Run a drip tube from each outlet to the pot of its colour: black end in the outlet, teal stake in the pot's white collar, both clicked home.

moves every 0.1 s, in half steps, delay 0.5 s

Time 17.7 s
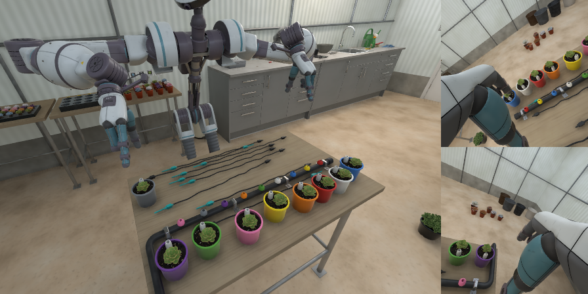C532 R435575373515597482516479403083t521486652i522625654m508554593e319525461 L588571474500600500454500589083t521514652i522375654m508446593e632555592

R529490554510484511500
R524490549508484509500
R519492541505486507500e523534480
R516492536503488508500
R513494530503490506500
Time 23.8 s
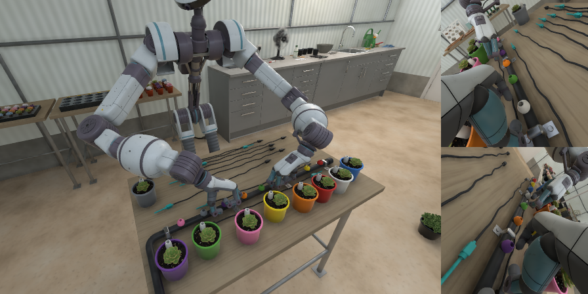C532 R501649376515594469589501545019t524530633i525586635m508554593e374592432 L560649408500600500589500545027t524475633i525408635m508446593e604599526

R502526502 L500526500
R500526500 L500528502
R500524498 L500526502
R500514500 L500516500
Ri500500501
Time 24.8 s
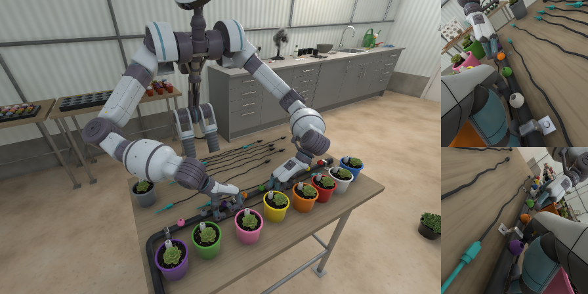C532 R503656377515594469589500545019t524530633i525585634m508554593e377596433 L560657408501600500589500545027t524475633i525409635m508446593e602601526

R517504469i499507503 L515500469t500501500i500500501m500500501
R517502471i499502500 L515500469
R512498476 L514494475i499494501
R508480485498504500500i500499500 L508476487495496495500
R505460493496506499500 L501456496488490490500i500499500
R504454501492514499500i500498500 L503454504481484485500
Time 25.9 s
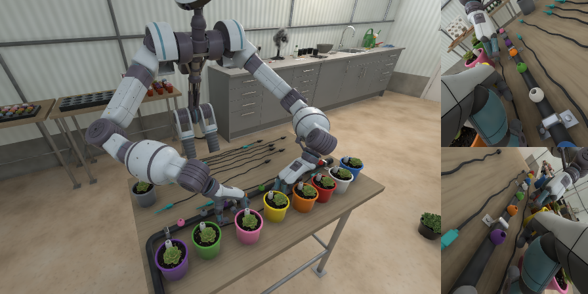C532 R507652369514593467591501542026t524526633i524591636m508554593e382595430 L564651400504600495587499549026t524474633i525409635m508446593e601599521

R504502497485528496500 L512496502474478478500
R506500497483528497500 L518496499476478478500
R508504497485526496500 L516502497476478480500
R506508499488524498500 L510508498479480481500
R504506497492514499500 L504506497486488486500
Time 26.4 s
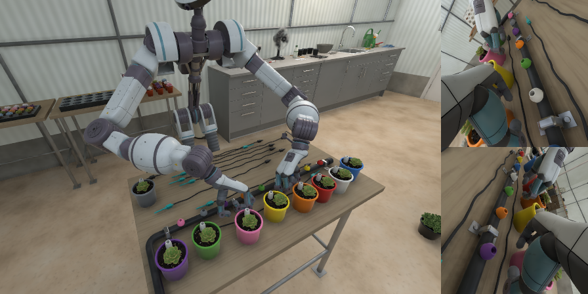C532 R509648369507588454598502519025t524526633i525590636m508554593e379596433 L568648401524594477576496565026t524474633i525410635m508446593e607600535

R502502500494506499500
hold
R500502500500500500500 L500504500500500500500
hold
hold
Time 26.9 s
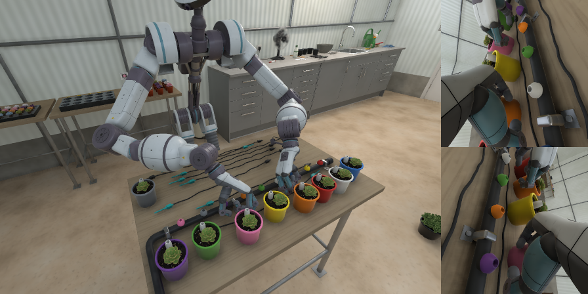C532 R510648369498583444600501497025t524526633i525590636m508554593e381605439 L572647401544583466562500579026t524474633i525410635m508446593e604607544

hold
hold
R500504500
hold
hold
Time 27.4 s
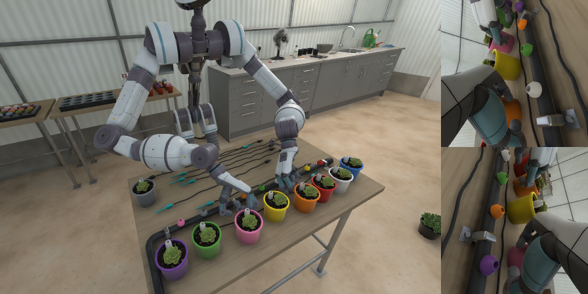C532 R510648368497582442600500496025t524526633i525590636m508554593e381606440 L572647400546582465561500579026t524474633i525410635m508446593e603608545

hold
R504504501 L491506497500490500500
R508510501500498500500 L485512494500482500500
R511514502 L476516492500478500500t500499500
R508512501 L480516491500478500500
R506518501 L485520494
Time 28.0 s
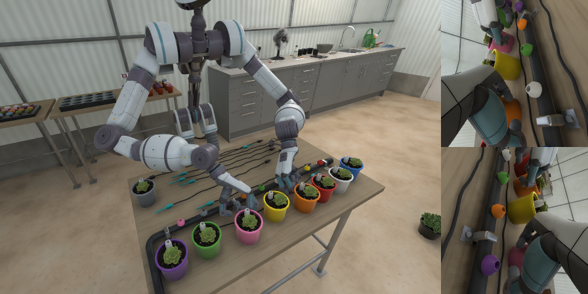C532 R510649368497582442600501496025t524526633i525590636m508554593e381606440 L572647400546582465561500579026t524474633i525410635m508446593e603608545

R502524502 L494526499500494500500
R500528502 L500528502
R500524500 L500526500
R500516498 L500516500
Lt502501501
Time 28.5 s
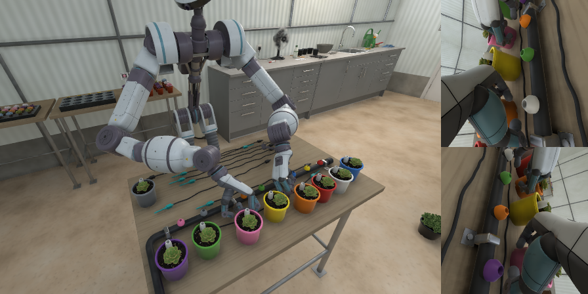C532 R512651368498582442600501497025t524526633i525590636m508554593e383607440 L568651399550582472549500587025t524473633i525410635m508446593e596615542

R500504500
Lt503502501
Lt503502500
Rt500504500i500497500 Lt502497500i500504500
R500502500t500505500i500495500 Lt502495500i500505500
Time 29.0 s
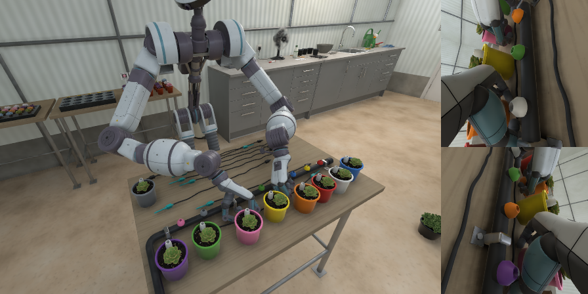C532 R512656368498582442600500497025t524526633i525590635m508554593e384609442 L568655399550582473548499588024t522473633i525410635m508446593e593617542

R500502500502500502500 L498502502498500502500t502496500i501505500
Rt500503500i500495500e498490490 Li501505500
R498502498502500502500i500495500 L500502500t501499500i500505500
Lt501499500i500505500
Rt500502500i500495500 Lt501498500i500505500
Rt500503500i500495500 L500502500500498500500t501497500i501505500
Rt500503500 Lt501496500i501505500
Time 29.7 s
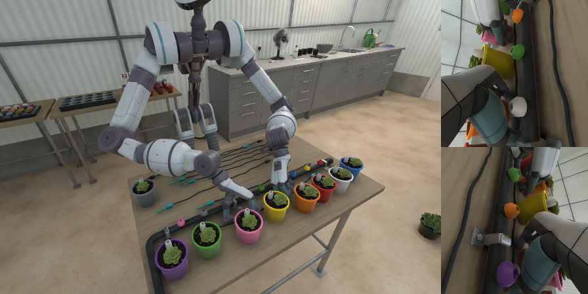C532 R513656369498582443600500497019t524531633i525586635m508554593e384609442 L568656399550583473548499588019t523469633i525414635m508446593e593617542

Rt500503500i500496501 Li501505500
Rt500503500i500496501 Lt500497500i500504501
Rt500503500i500495501 Lt500497500i500504501
Rt500503500i501495500 Lt500497500i500505500
Rt500503500i501494500 Lt500496500i500505500
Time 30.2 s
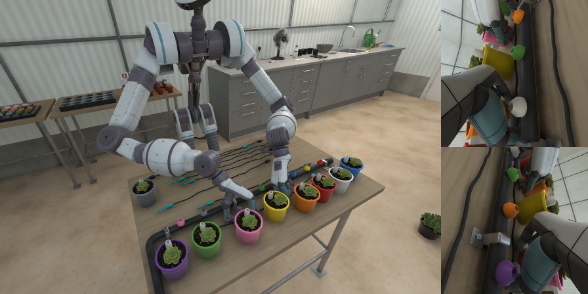C532 R512656369498583444600500497013t524534633i526580635m508554593e383608440 L568656399549583473548500588012t523466633i526421635m508446593e593617542

R498504500498500500500t500504500i501494500 Lt500496500i500505500
Rt500504500i500495500 Lt500495500i500505500
Rt500504500i500495500 Lt500495500i500505500
Rt500505499i501494499 Lt501495500i501505500
Rt500505499 Lt501495499i501505499
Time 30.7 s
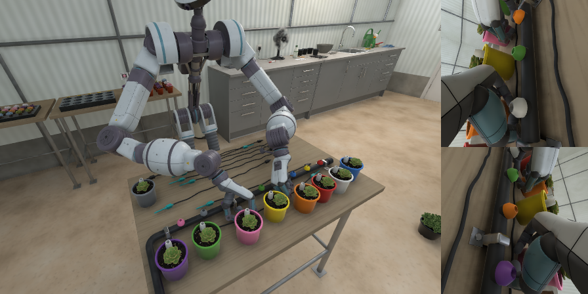C532 R512656369498583444600500497005t524538634i527574636m508554593e384608440 L568655399549583474547500588004t524461633i527427635m508446593e593617542

Rt500505499i501495499 Lt501494499i501505499
Rt501505500i501495499
Rt501505500i500499500 Lt501498498i500501499
Rt501502498i500498499 Lt501495497i500504498m500500497
Rt501505497i500495498m500500498 L500504500t502492496i501507497m500501496
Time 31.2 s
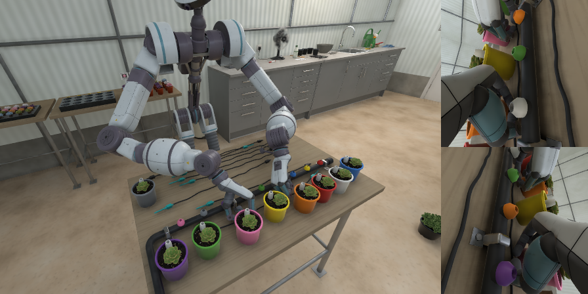C532 R512656369498582443600500497000t524543634i527568636m508554593e383608441 L568655399549583474547500588000t524456634i527433636m508446593e593617542

Rt502507496i502492496m500499496 Lm500501496
Rt502507496 Lt502492496i501507497m500500496
Rm500500496 Lm500500496
Rm500500496 Lm500500496
Rm500500496 Lm500500496
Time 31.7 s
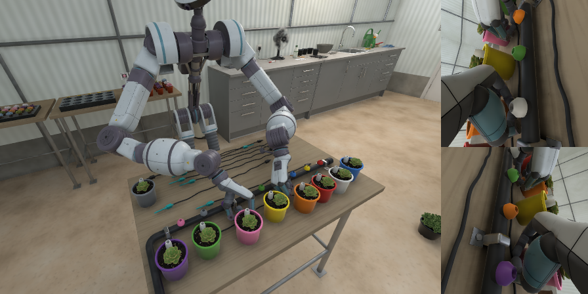C532 R512656369498582443600500497000t523546634i528566636m508554593e383608441 L568656399549583474547500588000t523453634i528435635m508446593e593617542

Rt501505498m500500496 Lm500500496
Rm500500496 Lm500500496
Rm500500496 Lm500500497
Rm500500497 Lm500499497
Rm500501497
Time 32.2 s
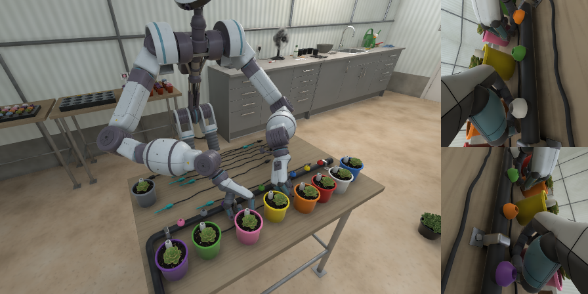C532 R512656369498582443600500497000t524549632i529564635m509554587e383608441 L568656399549583474547500588000t523453634i528436635m508446586e593617542

Lt502492496m500498498
Rm500502499
hold
hold
hold
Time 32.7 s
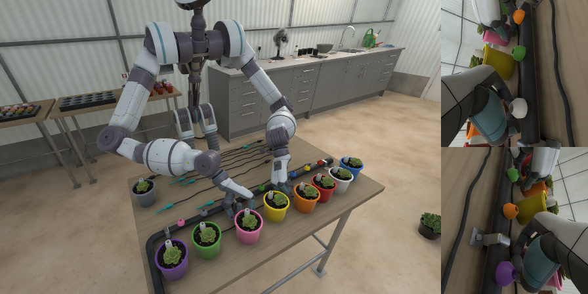C532 R512656369498582443600500497000t524549632i529564635m509554581e383608441 L568656399549583474547500588000t523453634i528436635m508446580e593617542

hold
hold
hold
hold
hold
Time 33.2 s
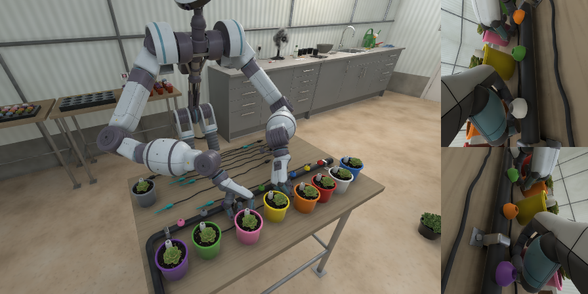C532 R512656369498582443600500497000t524549632i529564635m509556579e383608441 L568656399549583474547500588000t523453634i528436635m508444578e593617542

hold
R498492498t501507497i500492496 L502492502t502491495i502508496
R498480498t502508496i501491495 L502478502t502489494i502509495
R498458498t502509496i502490494 L502458500i502510494
R496448501 L500446502
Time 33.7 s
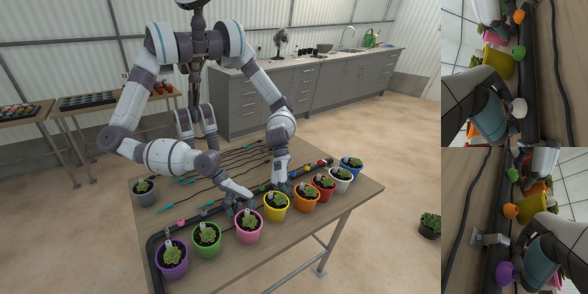C532 R512656369498582443600500497000t524549632i529564635m509556579e383608441 L568656399549583474547500588000t523452634i528436635m508444578e593617542

R494444503 L499444506t502489494
R493448505 L498448511
R495452507t501509496i498492495 L495454509t502490495i502508495
R495454509 L497454507t502493496i501505497
R497440507 L497438505t501494497i500505498e518476489
R498420502t502504498i496498498m500499501 L500414502
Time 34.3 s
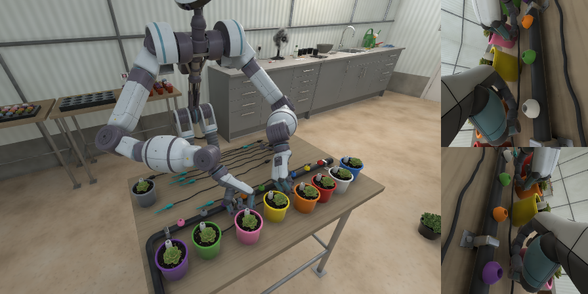C532 R512649369498582443600500497000t525549632i532564636m509556579e383606439 L568648399549583473547500588000t523452634i528436635m508444578e594615541

R500398498i495499499m500499502 L500392500i501505497
R500394500t502505498i496496498m500499503 L500386500500500500500t502492496i501506496
R502386500t503507497i500493496m500500499 L500380500t502493496i501505497
R502388502t502503499i501497498m500500497 L502378502t501492496i501506497
R503388508t501500500i500500499m500501497 L506384513502498502500t502491495i502507496
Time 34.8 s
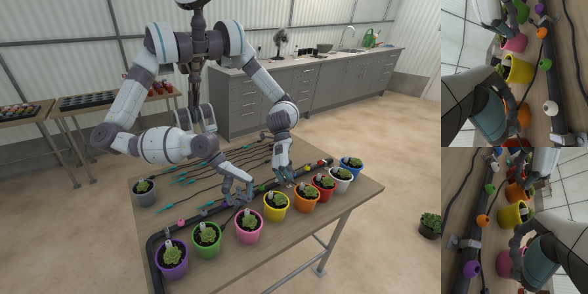C532 R511636371498582443600500497000t523551632i534561634m509556579e380602436 L567636401549583474547500588000t523452634i528436635m508444578e598612540

R507392517t501499500m500500502 L515392526501494506500t502490495i502508495
R519414541500512502500i500500499m500500504 L524420547500486514500t502489494i502509494
R532440568500526502500m500499505 L535452565500476524500t502488493i501510493
R541466584500536502500 L539480575501470530500
R543480586500540502500m500500503 L541488574501470530500i498510494
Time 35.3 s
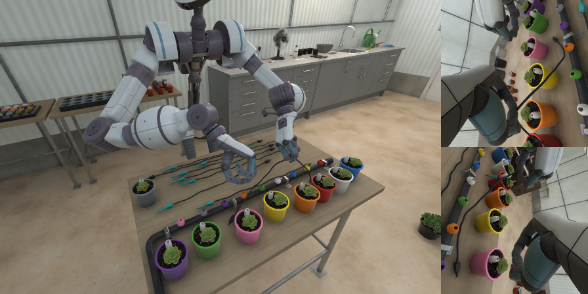C532 R511609371498582443600500497000t523550632i529564635m509555579e382592429 L567606402549583473548500588000t523452634i528437635m508444578e603602531

R541490584498542502500 L538494571501470528500
R538496583498542502500m500500501 L536496569503470528500
R538500583498540500500 L536500567503470528500
R538504579498538500500 L535502565501470528500t503492496i501507496
R528506560498530502500 L527506550500478522500t503493497i501506497
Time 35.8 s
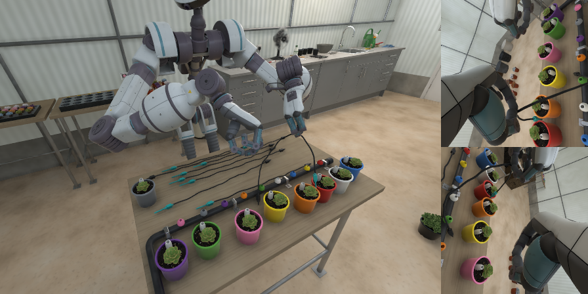C532 R516589382490582444598500483000t523549632i528566635m509555583e394590423 L573589414540589479534506594000t522451633i528437635m508444578e608598535

R518508537500520502500 L516506534500486514500t503495497i501505497
R510510523500514502500t501501500 L508506521501490508500t503494497
R508510521500512500500 L507508515503490508500i500505497
R514506524500510500500i500499500e523468478 L509506517501492508500
R517506528500510500500e506404440 L512506520501492508500e504500526
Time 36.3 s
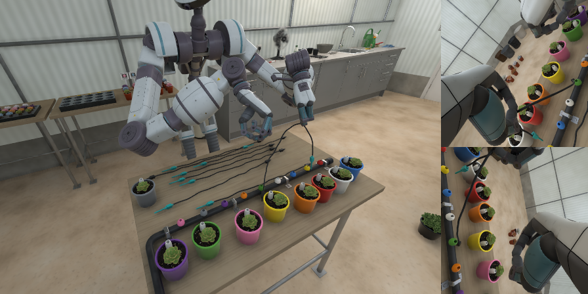C532 R525588403472582450587500450000t523549632i528566635m509555585e420596423 L582589432520597488507511599000t522451633i529437635m508444578e611601552

R510510525500514502500e497358419 L512508524500490510500
R506520525500518502500e506350430 L513514526500488512500
R507532529502522500500e525356445 L511524531500486514500
R510532533502522500500e542364458 L516524532500484514500
R510546535502524500500i500498499e553386475 L517538538501480518500
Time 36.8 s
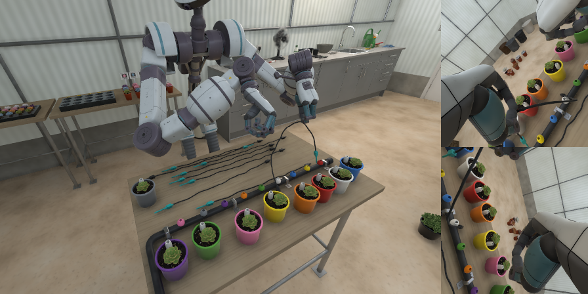C532 R529590411465582454579500439000t523549632i528566635m509555585e431596423 L585590438511599490495510599000t522451634i528437635m508444578e611602559

R509572539502528500500e563416489 L518564546500476524500
R504598534502528500500e563444500 L512590545500476524500
R498608523502522500500e553460503 L504608534500478522500
R491610510502516500500e543466505 L495616517501482516500
R486610500502514500500e541468505 L489620506500486512500
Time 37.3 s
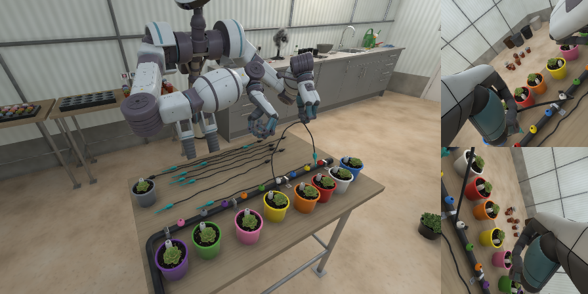C532 R531595418458581459569499428000t523549632i528566635m509555585e435561407 L587594445502600491483509598000t522451634i528437635m508444578e610604569

R484610499502512498500e542476509 L486620500500488510500
R484610499502512498500e528510509 L484620501500490510500t503493496i501506496
R479604495502510498500e508540509 L479614497499490508500t503492496i501507496
R470596489502508500500e487554504 L470608491499492506500t504491495i502508495
R462574482e476540500 L463588484t504490495i502509495
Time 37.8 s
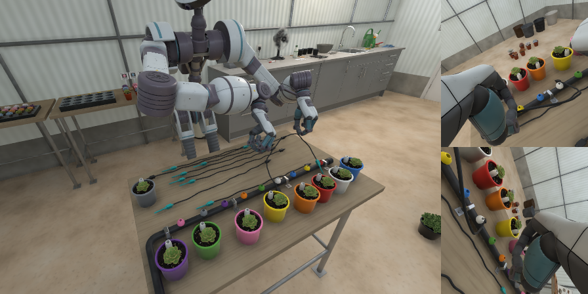C532 R531619426451581468554500416000t523549633i528565635m509555585e450546406 L589616454484598490464503593000t522451634i528437635m508444578e599614587

R462556482e471526497 L461564482500498500500t504489494i502510494
R471538485i500499499 L467542485
R478526488 L474528488
R487516494i501499499 L485518492t504489495
Lt503496499i500500499m500501503
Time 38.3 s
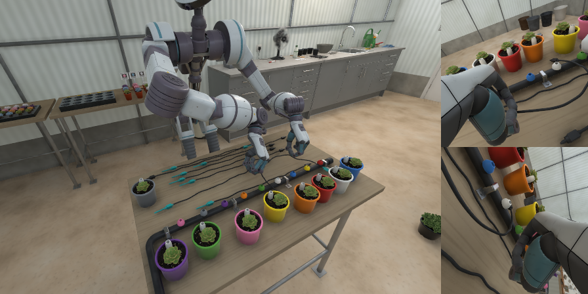C532 R526646425448581474545500411000t523549633i528565635m509555585e455549408 L584646454477597489456500590000t522451634i528437635m508444578e584624595

Lt503497499m500502506
R500500500 L502500500t504489495i502510494m500501504
Lt504489494m500499500
Lm500499497
L500500500
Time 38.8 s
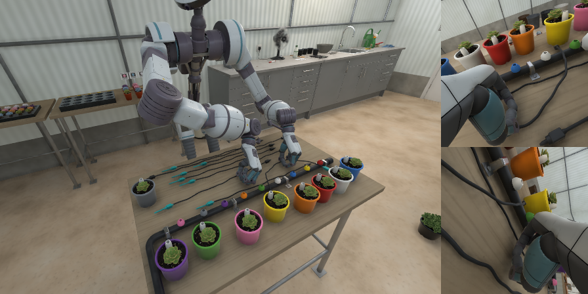C532 R519655421448581474545500411000t523549633i528565635m509555585e449554408 L576657450477597488455500589000t521451633i528438635m508444578e577630593

Lm500500498
R500498498
Lm500500499
hold
hold
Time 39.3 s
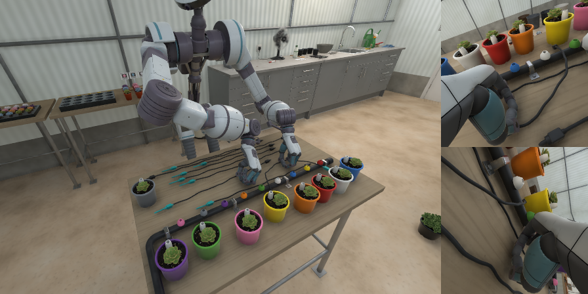C532 R519656421448582474545500411000t523549633i529565635m509555585e449554408 L576657450477597488455500589000t522450633i529438635m508444581e577630593

hold
hold
hold
hold
hold
hold
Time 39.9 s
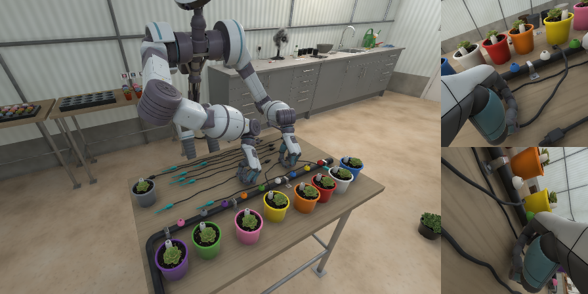C532 R519655421448582474545500411000t523549633i529566635m509555585e449554408 L576657450477597488455500589000t522450633i529438635m509445579e577630593

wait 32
Rt501502500
hold
hold
hold
Rt501501499
hold
hold
hold
hold
hold
hold
hold
hold
hold
hold
Rt501500500
hold
hold
hold
hold
Rt501501500
hold
hold
hold
hold
hold
hold
hold
hold
hold
hold
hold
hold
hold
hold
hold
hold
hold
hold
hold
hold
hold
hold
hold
Rt501499500i500501500m500500501 Lt503493496i500506495m500500501
Rt500493501i499508501m500500504 Lt503503499i499494499m500501506
Rt500486501i498515501m500500507 Lt502515501i497481500m500501511
Rt500486502i497515500m500500507 Lt502518501i497478501m500501507
Rt500492500m500500504 Li498484501
Lm500500505
hold
hold
R500498500 L500498500
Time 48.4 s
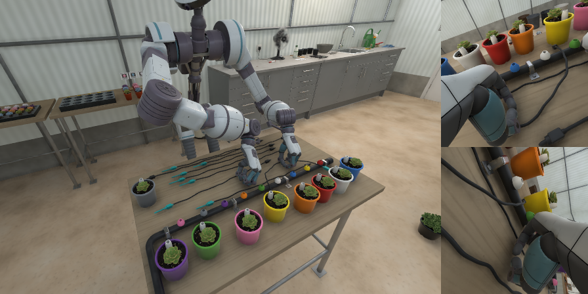C532 R519655421448582474545500411001t524542633i528573636m509554589e449554408 L576657450477597488455500589000t524455633i527430634m509446585e577630593

R500496500 L500496500
R500480500 L500478500500502500500
R500458502500498500500 L500450500500504498500
R500432500502492498500e484450487 L500424500499510494500
R498416500504484497500e473430482 L498412498498520488500
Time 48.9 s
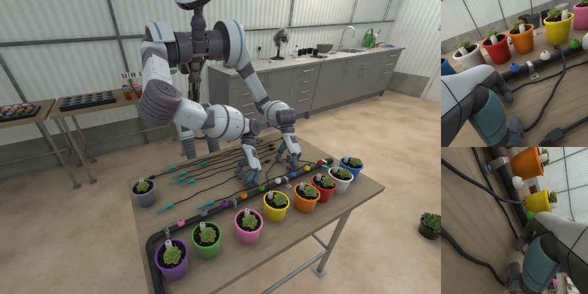C532 R519655421448582474545500411014t524534633i526583635m509554593e449554408 L576657450477597488455500589018t524469633i525414635m509446593e577630593

R502416498508476497500e462426482 L507420495497530484500
R509430490510470496500e455432485 L518436489497534482500
R519448481510466496500 L534456484497536482500
R528454471510466496500 L545462478495536483500
R533462470512466496500 L551470477495534483500
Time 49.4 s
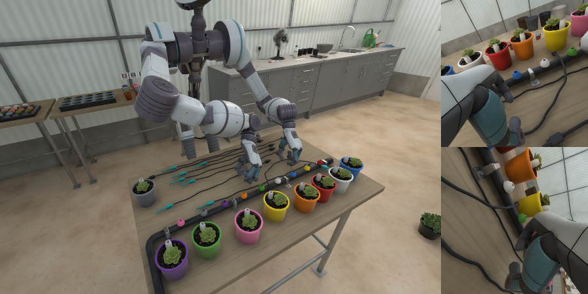C532 R519648421449582473547500412014t524534633i526583635m509554593e447549406 L576648450478597489457501591018t524469633i525414635m509446593e581628591

R537466467511466494500 L555474475495534483500
R535474468509466494500e459466497 L557478474495534481500
R535482470509466492500e463470498 L558480474495534481500
R536488472511466492500 L560484474495534483500
R536494474511466494500 L564488473497534482500
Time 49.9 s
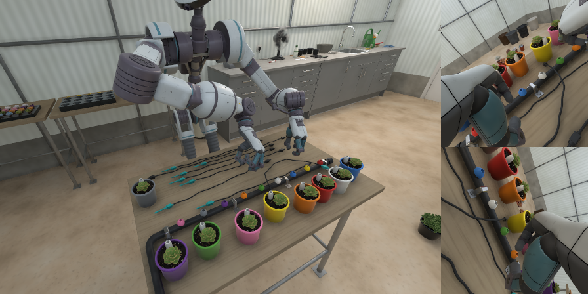C532 R522631418459585467568504427014t524534633i526583635m509554593e437533403 L583633447491599490486509599018t524469633i525414635m509446593e596617587

R536498472511466494500 L564492473497534480500
R538506473511466494500 L561498476495536481500
R537512467511466494500e486496500 L559504480495536481500
R538518463511466494500e492494499 L556508484495534481500
R539526455511466492500e500498500 L553516489495534481500
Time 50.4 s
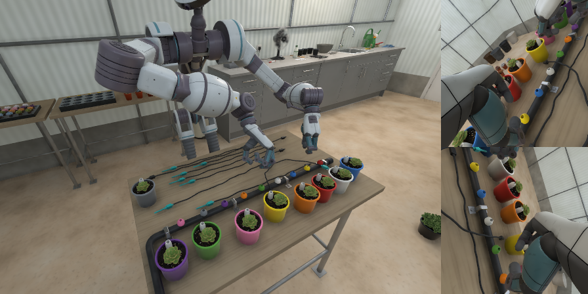C532 R532625410473589464587506451014t524534633i526583635m509554593e427525402 L597628440504599486517513598018t524469633i525414635m509446593e608605582

R540538451511466492500e510502500 L548524494497534480500
R534546452509466494500 L540526495497534480500
R528554459509466494500 L528532497497534480500
R518562473509472494500 L516546499497532482500
R508562485507480495500 L506554501495528485500
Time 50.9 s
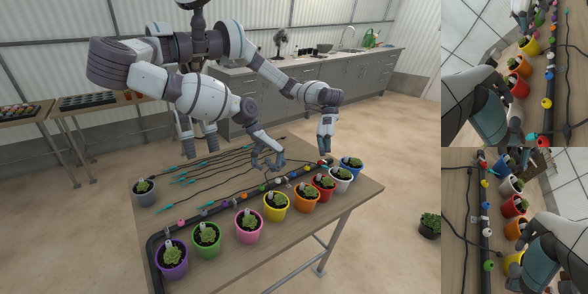C532 R542626403487593466598506479014t524534633i526583635m509554593e423522402 L613627434516597479548511587018t524469633i525414635m509446593e614598576

R501556496504488497500 L500554502496522488500
R498546500 L498550502
R500528500e504520499 L498532500500504498500
Re502508500
R500502500
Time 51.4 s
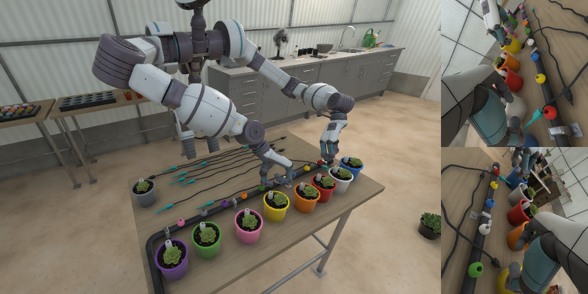C532 R550638393500596471600502508014t524534633i526583635m509554593e429522402 L622635432524592470573503569018t524469633i525414635m509446593e616596574

hold
hold
L500502500
hold
hold
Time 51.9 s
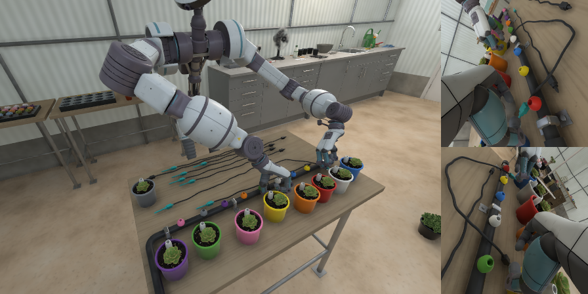C532 R550648392503596473599501513014t524534633i526583635m509554593e432527402 L622645432526591466580500561018t524469633i525414635m509446593e614599574

L502500500
hold
hold
L498500500498500498500
R500504502496500499500 L495500505488500490500
R501508504491500497500 L489500510476502480500
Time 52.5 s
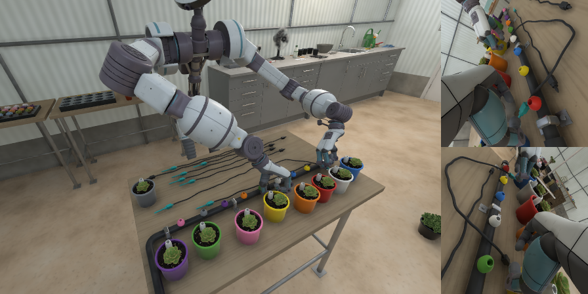C532 R550648392503596473599501513014t524534633i526583635m509554593e432527402 L622645432526591466579500561018t524469633i525414635m509446593e614599574

R499512504489500498500 L486500514469502475500
R500508502489500496500 L486498513469502475500
R500516500 L491510510479500483500
R500526500 L496524503
R502528498 L502528498
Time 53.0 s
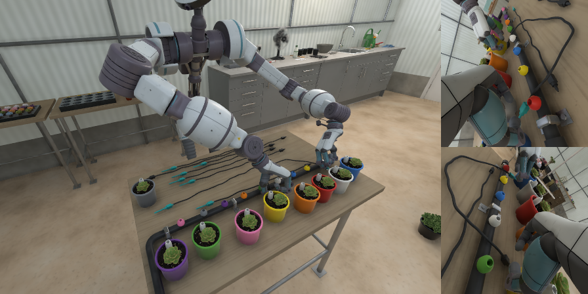C532 R550648392503596471599500513014t524534633i526583635m509554593e431528402 L622645432529588462579500561018t524469633i525414635m509446593e613599576

R502524498 L502526498
R500516500 L500516502
hold
hold
hold
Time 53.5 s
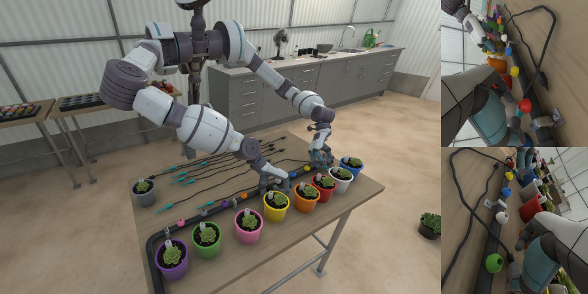C532 R550652393505594466599499513014t524534633i526583635m509554593e427538402 L620647434541574447580499560018t524469633i525414635m509446593e610602588

hold
Rt500503500i500496500 Lt500496500i500503500
R500500500502500502500t501505500i501495500 L500500498502500502500t500495500i500505500
Ri501495500
R502498500502500500500t500502500i501495500 L500500500502500502500i501505500
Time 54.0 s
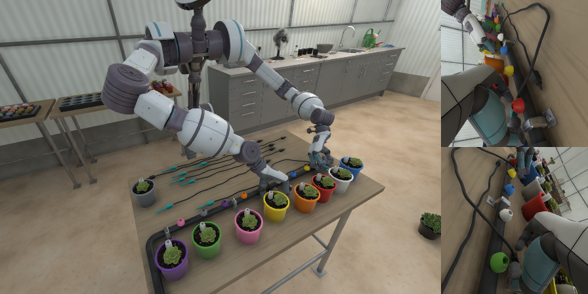C532 R550655393505594466599499513014t524534633i526583635m509554593e427541403 L621649434541574447580499560018t524469633i525414635m509446593e609603588

R500502500t500501500i501495500 Li501505500
Ri500495500 L500500500500500500500t500499500
Rt500503500i500495500 Lt500498500i500505501
Rt500504500i500495500 Lt500497500i500505501
Rt500500499i500499500 Lt500497500i500505500
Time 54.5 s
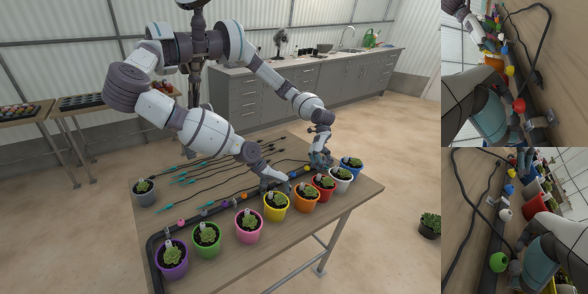C532 R550655392505594467599500513007t524539633i527578635m509554593e428540403 L621649434540575448580499560011t524464634i526419635m509446593e609603587

Rt500503498i501497498m500500499 Lt500496500i501506500
Rt501507496i502493495m500499496 Lt500496500i501506500
Rt501510496i502491495 Lt500499498i500502498
Rm500500496 Lt501495497i501505496m500500497
R500488502t501516492i502486492m500500496 L498486500500500502500t502487493i503511492m500501496
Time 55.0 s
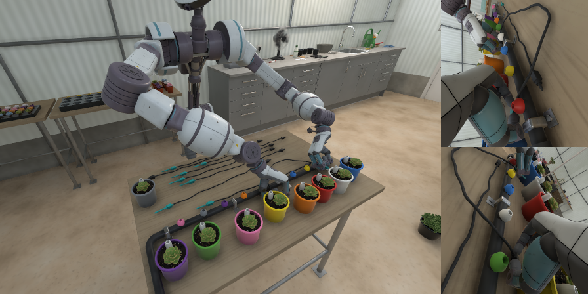C532 R550655392505594467599499513002t524541634i527571636m509554593e428540403 L621649434540576448580499560005t524461634i527427636m509446593e609603587

R499470508502500500500t503524487i504478486m500500496 L494464499t503479489i504519488m500501496
R496446513504504499500t503525486i505477485m500500496 L489434498501496508500t504475486i505523485m500500496e510488496
R493426519510510496500t503527485i505475484m500500496 L483412497505488515500m500500496
R493420519515516493500m500500496e467460497 L489404496506482525500t506473485i505525484m500500496
R497432517521520490500t503527484i505475483m500500496e465474500 L504410497507478529500m500500496
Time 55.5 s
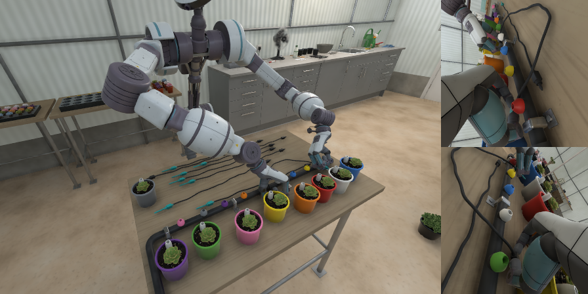C532 R550655392505594467599499513000t525541633i528571635m509554588e428540403 L620649434540576448580499560002t524460633i527430635m509446591e609603587

R500452510523522490500m500501497e465496500 L521422503508476533500m500500496
R504468512524524488500e465516500 L536422506508476535500
R504480512524524488500 L544424509508476535500m500499497
R508484513524524488500 L548424508508476533500
R513488514522524488500 L542438507508476533500
